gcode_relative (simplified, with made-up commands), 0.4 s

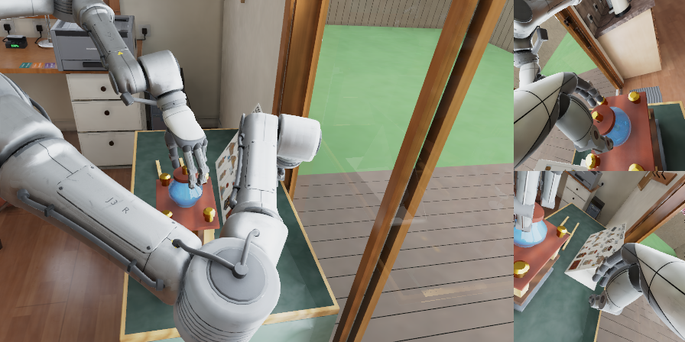R 536 -402 323, 0 1 -100, 71 71 1, 24, tips 15 31 134, 26 71 136, 6 71 135, -11 44 71. L 433 -238 344, 0 -2 -100, 18 98 -2, 71, tips 12 -7 134, 26 -94 136, 7 -95 135, -11 -44 67. Base. Camera -70 -775 866, 68 46 -57, 60 -79 9

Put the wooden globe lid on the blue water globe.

T1 G91 G1 X0.0 Y0.0 Z0.0 A0.0 B0.0 C0.0 S24.1
T2 G91 G1 X-0.3 Y0.3 Z2.6 A0.0 B0.0 C0.0 S71.6
T2 M100 (ring) 0.0 -0.1 1.0
